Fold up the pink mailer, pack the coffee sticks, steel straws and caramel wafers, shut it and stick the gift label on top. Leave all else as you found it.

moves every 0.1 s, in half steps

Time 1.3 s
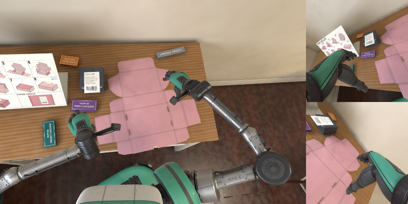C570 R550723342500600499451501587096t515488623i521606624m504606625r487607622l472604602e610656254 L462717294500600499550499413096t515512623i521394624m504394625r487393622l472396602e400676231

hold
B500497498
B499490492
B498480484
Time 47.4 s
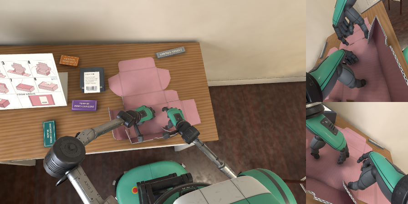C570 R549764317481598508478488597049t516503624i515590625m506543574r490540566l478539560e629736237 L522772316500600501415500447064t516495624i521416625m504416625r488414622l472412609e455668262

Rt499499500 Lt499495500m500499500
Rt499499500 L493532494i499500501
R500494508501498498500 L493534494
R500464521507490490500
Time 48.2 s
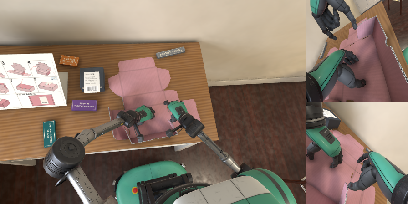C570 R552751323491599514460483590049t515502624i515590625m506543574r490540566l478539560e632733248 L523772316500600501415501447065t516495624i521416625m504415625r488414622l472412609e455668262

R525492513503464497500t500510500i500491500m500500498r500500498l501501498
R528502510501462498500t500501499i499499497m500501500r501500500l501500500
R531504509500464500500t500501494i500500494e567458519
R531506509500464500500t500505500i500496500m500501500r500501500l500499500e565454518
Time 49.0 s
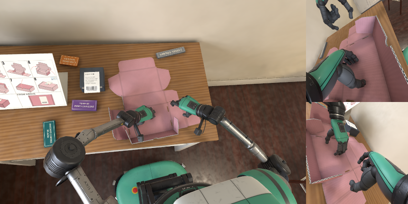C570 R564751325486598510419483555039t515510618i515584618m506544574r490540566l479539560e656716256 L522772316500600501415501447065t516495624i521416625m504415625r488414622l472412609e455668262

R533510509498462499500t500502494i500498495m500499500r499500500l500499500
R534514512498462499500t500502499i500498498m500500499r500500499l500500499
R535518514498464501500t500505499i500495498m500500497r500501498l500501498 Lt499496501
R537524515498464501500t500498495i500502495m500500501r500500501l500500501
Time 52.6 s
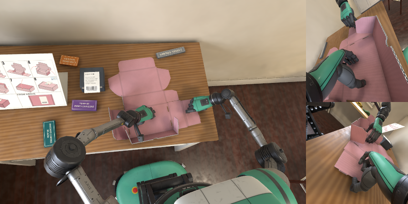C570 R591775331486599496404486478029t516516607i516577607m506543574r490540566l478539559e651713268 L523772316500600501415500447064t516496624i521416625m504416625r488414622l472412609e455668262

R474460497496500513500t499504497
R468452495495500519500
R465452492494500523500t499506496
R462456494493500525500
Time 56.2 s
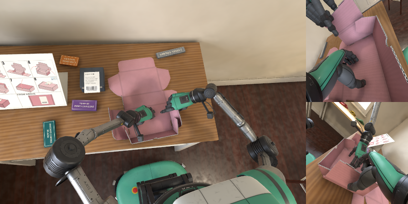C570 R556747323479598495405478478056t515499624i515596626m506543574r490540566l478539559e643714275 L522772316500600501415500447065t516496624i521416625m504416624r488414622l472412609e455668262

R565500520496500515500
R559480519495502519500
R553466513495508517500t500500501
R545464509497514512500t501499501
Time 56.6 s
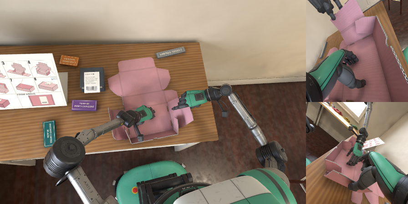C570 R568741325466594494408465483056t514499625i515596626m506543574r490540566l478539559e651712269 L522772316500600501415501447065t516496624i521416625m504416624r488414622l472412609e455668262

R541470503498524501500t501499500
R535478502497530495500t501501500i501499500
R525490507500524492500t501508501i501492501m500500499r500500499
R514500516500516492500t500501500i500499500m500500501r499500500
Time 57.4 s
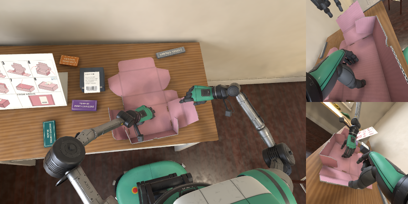C570 R574741333473596500404473499046t515505625i515588626m506543573r490540565l479539559e656709267 L522772316500600501415501447065t516496624i521416625m504416624r488414622l472412609e455668262

R488522542499494496500t500499496i500500493m500500501l500500501
R488522542500494494500t500504494i500495493m500500501
R488522542502494494500t499504496i500496492
R486526542501494496500t498507502i500496502r500500499l501500499
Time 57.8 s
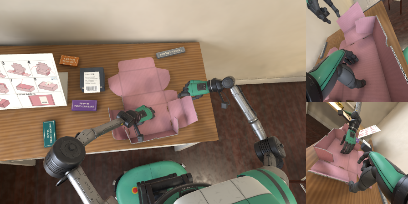C570 R572745341476597498403476495043t517506620i515584617m506543574r490540566l478539560e649710274 L522772316500600501415501447065t516496624i521416625m504416624r488414622l472412609e455668262

R486530544499494496500t499517503i501487503m500500497r500500497l501500498
R481538545500492494500t500521502i501484503l501500497
R474552549502490492500t502530497i503475496m500500497r500500497
R467570551502488492500i502484496m500500497r500500497l501500497
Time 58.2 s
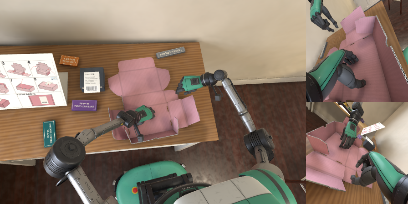C570 R568754350481598497403481488008t517530622i517563619m506543571r490540563l479539557e638710282 L522772316500600501415501447065t516496624i521416625m504416624r488414622l472412609e455668262

R466586548502486492500t501515495i502489494m500500497r500500497
R470594539502484492500t501508495i501495496m500500497r500500497l500500498
R480590519502488494500t497471498i497524495m500500505r500500505l500500504
R490574506501494496500t498474492i498521492
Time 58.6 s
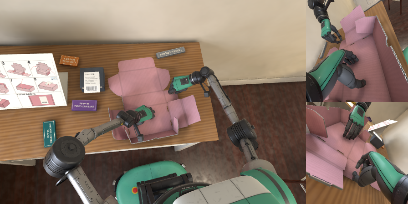C570 R564772355485599496403485479014t516527619i517568614m506543571r490539563l479539557e619707291 L522772316500600501415501447065t516496624i521416625m505416624r488414622l472412609e455668262

R498544501t499480489i498517493
R499522502t501501489i501494496
R501510504501500498500t499503493i500497499
Rt499499497i500502500
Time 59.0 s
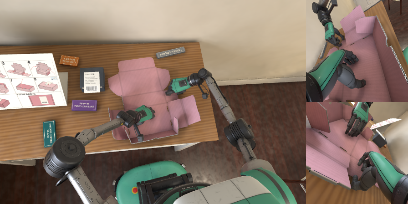C570 R563775355486599496403486478021t516522605i517572608m506543574r490540566l479539559e615707291 L522772316500600501415501447065t516496624i521416625m504416624r488414622l472412609e455668262

Rt499495500
Ri499504500
R499504504
R495504503
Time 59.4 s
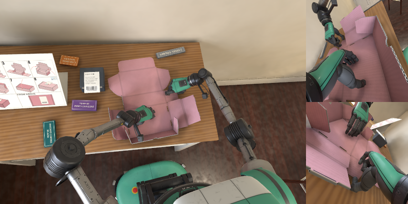C570 R563776355486599496403486479028t516517607i516577608m506543574r490540566l479539559e615707291 L522772316500600501415501447065t516496624i521416625m504416624r488414622l472412609e455668262

R493504502
R493506502
R495506503
R493506502
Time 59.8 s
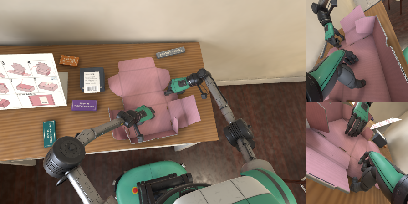C570 R563776355486599497403486479028t516517607i516577608m506543574r490540566l479539559e615707291 L522772316500600501415501447065t516496624i521416625m504416625r488414622l472412609e455668262

R491506502
R489506501
R489504501
hold
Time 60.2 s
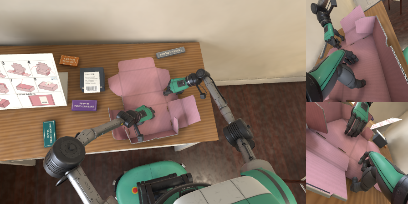C570 R561776355487599497403486478028t516517607i516577608m506543574r490540566l479539559e614707291 L522772316500600501415501447065t516496624i521416625m504416625r488414622l472412609e455668262

R495506503
hold
Rt500499501
hold
R498506501
R498506501
hold
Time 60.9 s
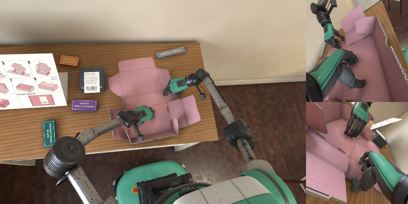C570 R561775355487599497403486479029t516516607i516577608m506543574r490540566l479539559e614707291 L522772316500600501415501447065t516496624i521416625m504416625r488414622l472412609e455668262

R497506503
R493506502499498502500t500500499
R493504502
hold
R497504503
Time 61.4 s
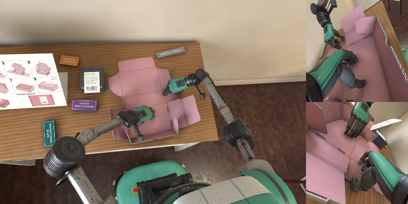C570 R560775354486599497404486478029t516517607i516577608m506543574r490540566l479539559e614707291 L522772316500600501415501447065t516496624i521416625m504416625r488414622l472412609e455668262

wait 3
R497504503
R495504503
hold
hold
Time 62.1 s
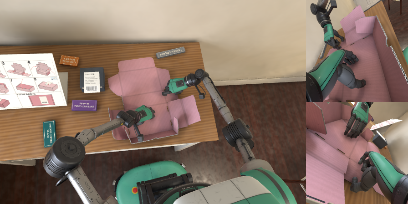C570 R559775354486599497404486478029t516517607i516577608m506543574r490540566l479539559e614707291 L522772316500600501415501447065t516496624i521416625m504416625r488414622l472412609e455668262

R499506504
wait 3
R498504501501502498500t500499500
hold
R497504503
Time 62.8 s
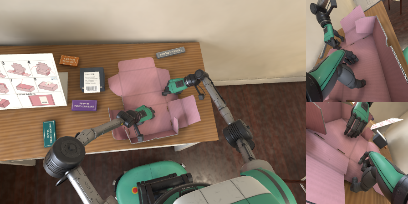C570 R559776354487599498403487478029t516516607i516577608m506543574r490540566l479539559e615708290 L522772316500600501415501447065t516496624i521416625m504416624r488414622l472412609e455668262

hold
hold
hold
R497506503498498501500
R495506503
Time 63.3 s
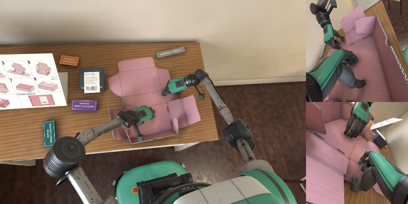C570 R559775354487599497403486478029t516516607i516577608m506543574r490540566l479539559e614708291 L522772316500600501415501447065t516496624i521416625m504416625r488414622l472412609e455668262

hold
R497504503t500501500
hold
hold
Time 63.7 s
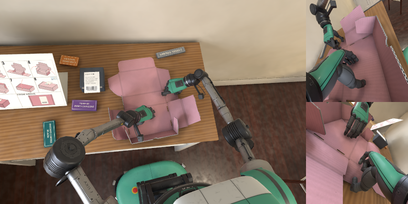C570 R559775354487599497403486478028t516517607i516577608m506543574r490540566l479539559e613708291 L522772316500600501415501447065t516496624i521416625m504416625r488414622l472412609e455668262

hold
hold
R497504503
R495504503
hold
Rt500499500
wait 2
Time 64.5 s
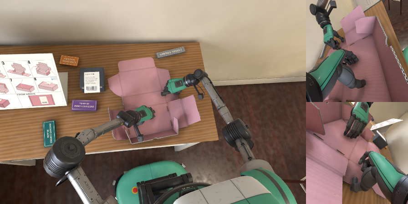C570 R558775354486599497404486478029t516517607i516577608m506543574r490540566l479539559e613708291 L522772316500600501415501447065t516496624i521416625m504416625r488414622l472412609e455668262

R521476506
R539458509499502502500
R533490509
R511536505
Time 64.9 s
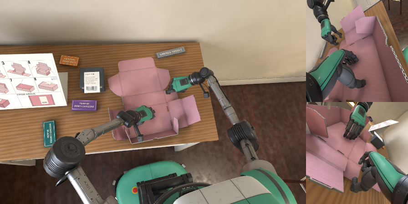C570 R564771355486599497403485479029t516516607i516577608m506543574r490540566l479539559e619708290 L522772316500600501415501447065t516496624i521416625m504416624r488414622l472412609e455668262

R499538504
hold
hold
hold
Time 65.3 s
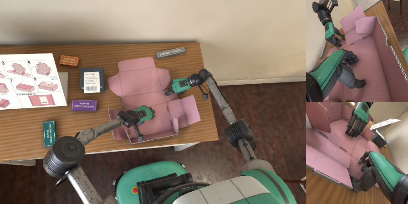C570 R564775355485599497403485479029t516516607i516577608m506543574r490540566l479539559e616708290 L522772316500600501415500447065t516496624i521416625m504416624r488414622l472412609e455668262

R499504504
hold
R497504503
R495504503
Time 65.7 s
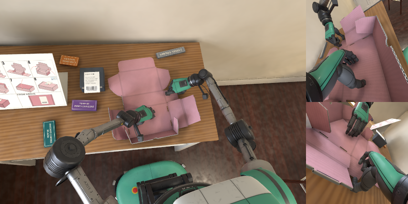C570 R564775355486599497403485479029t516516607i516577608m506543574r490540566l479539559e616708290 L522772316500600501415501447065t516496624i521416625m504416624r488414622l472412609e455668262

R493506502
hold
R495504503t500501500
R493504502
R489506501
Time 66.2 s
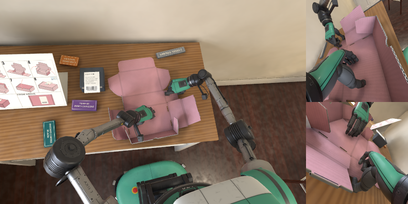C570 R563776355486599497403485479030t516516607i516577608m506543574r490540566l479539559e616708290 L522772316500600501415501447065t516496624i521416625m504416624r488414622l472412609e455668262

R487506501
R485504500t500502499
R485504500
hold
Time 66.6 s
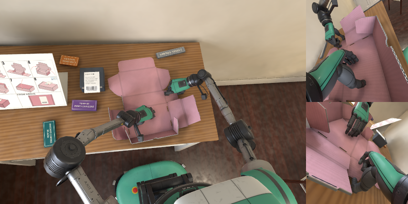C570 R562776355486599497403486479031t516514608i516577608m506543574r490540566l479539559e616708290 L522772316500600501415501447065t516496624i521417625m504416624r488414622l472412609e455668262

Rt499504499
Rt499505498
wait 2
R487484501498498508500t499505498
R478464498496498515500t499506498
R472454496495500519500t499506497
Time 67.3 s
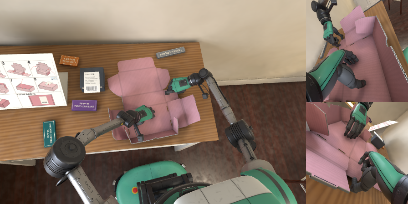C570 R562772355481598496404481479030t515515608i516577608m506543574r490540566l479539559e617708290 L522772316500600501415500447065t516497624i521417625m504416624r488414622l472412609e455668262

R469456493494500521500
R467460491494498521500
R461468489492498521500t501504498
R457476490492498521500
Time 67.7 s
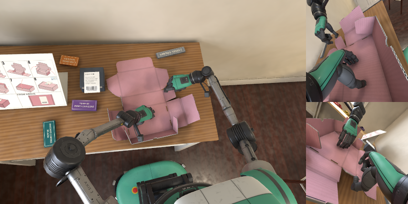C570 R556761353467594493408467479025t514520605i516577608m506543574r490540566l479539559e618709289 L522772316500600501415501447065t516497624i521418625m504416624r488414622l472412609e455668262

R455482491494500521500t502500500
R451488490495500517500t502498501
R444494491t502496501
R437506488499500498500t503496501
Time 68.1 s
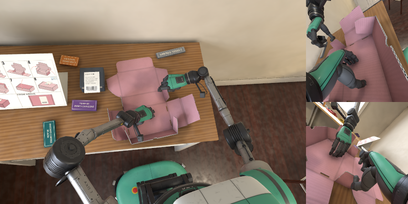C570 R545757351457590491412456480025t515521605i516577608m506543574r490540566l479539559e614711288 L522772316500600501415501447065t517497624i521417625m504416624r488414622l472412609e455668262

R434522490501500488500t502496501
R439540489502500486500t502496501
R446548491t501496501
R457558496499500502500t500497501
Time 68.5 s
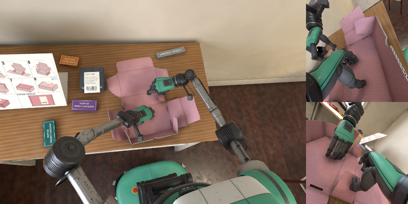C570 R533764348464593492409463480029t518517607i516577608m506543574r490540566l479539559e606711289 L522772316500600501415501447065t517497624i521417625m504416624r488414622l472412609e455668262

R467560499497500510500
R482540499t499499500
hold
R499506504
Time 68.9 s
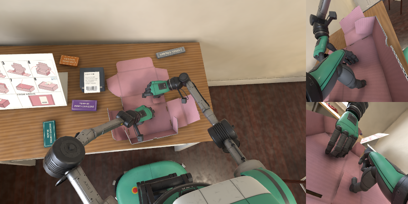C570 R529771347460591491411459480030t517515607i516577608m506543574r490540566l479539559e598708290 L522772316500600501415501447065t517497624i521417625m504416624r488414622l472412609e455668262

Rt499501500
Rt499501500
R505500505t498501499
R528472512501500496500
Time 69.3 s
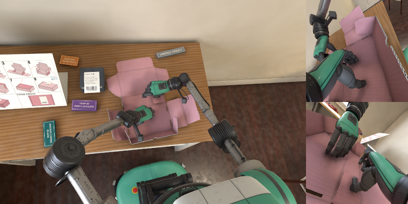C570 R530770348461592491411460480029t516516607i516577608m506543574r490540566l479539559e598708290 L522772316500600501415501447065t517497624i521417625m504416624r488414622l472412609e455668262

R551446519503500490500t499502499i500498500
R552456521503504482500t500503500i500496499r500500499
R542480522502508478500t501508499i501492498m500500497r500500497l500500498e544494506
R531498521502508478500t502514497i502486495
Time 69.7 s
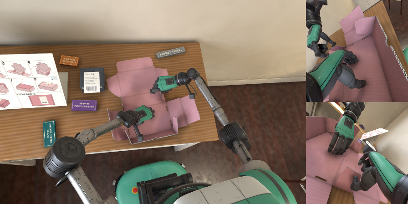C570 R540762352473596495405473482021t516522606i517571606m506544573r490540565l479539558e610710289 L522772316500600501415501447065t517497624i521418625m504416624r488414622l472412609e455668262

R526504520504508480500t502516496i502486495m500500497r500500497l501500497
R521506514503506482500t500496501i499501502m500500502r500500502l500500502
R515506513502504486500t500495502i499504504m500500503
R509504511500502492500t500495503
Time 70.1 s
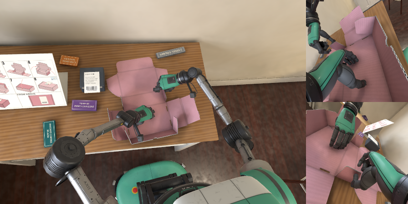C570 R545763354485599498402484486016t517525606i517567607m506543574r490540566l479539559e614709290 L522772316500600501415501447065t517497624i521418625m504416624r488414622l472412609e455668262

R508504508500502494500i500498501
R509506507500502494500t500504500
R507506506500502494500t500503499i500497499l500500499
R506504508502502494500t501510496i502491496m500500498r500501498l501500498
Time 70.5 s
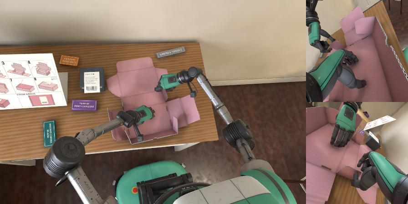C570 R547763355489599498401489487011t517528606i518565607m506543574r490540566l478539559e614708290 L522772316500600501415501447065t517497624i521418625m504416624r488414622l472412609e455668262

R506504508502500494500t501503500i501495500m500500501r500501500l501500500
R507506506500500494500t500502501m500500501
R506506508500502494500t500500502i500498502r500500501
R508504508500502492500t500502501i500496501
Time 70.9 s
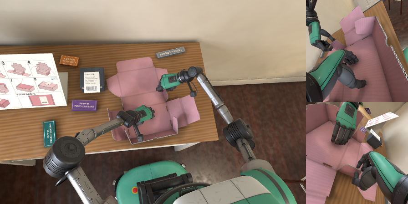C570 R549764355494600499401494488004t517533607i519559608m506543574r490541566l479539560e615708291 L522772316500600501415501447065t517497624i521418625m504416624r488414622l472412609e455668262

R508504508t500503500
R505504505501500496500t500504500i500498500
Rt500501499i500498499
Rt501505497i501494497m500500498r500500498l500500499
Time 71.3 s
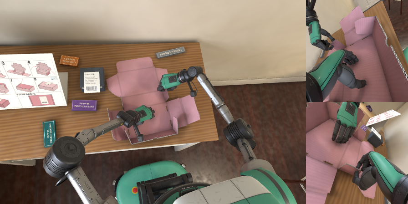C570 R550764356496600500401496488000t517535606i519556608m506543574r490540566l479539560e615707291 L522772316500600501415501447065t517497624i521418625m504416624r488414622l472412609e455668262

Rt501510494i502490494m500500497r500500497l500500497
Rt502515491i503486491m500500497r500500497
Rt502515491m500500497r500500497
R499502504t501512493i502489494m500500497r500500497l501500498
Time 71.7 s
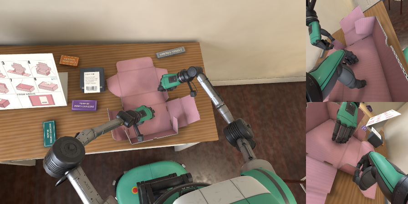C570 R550764356496600500401496488000t518538605i519552606m506544571r490540562l479540557e615707291 L522772316500600501415501447065t517497624i521418625m504416624r488414622l472412609e455668262

Rt502514492i503487492m500500497l501501498
Rt502516490i503486490m500500497r500500497l501501498
Rt502518488i503484488m500500497l500500498
Rm500500497r500500497l500500498
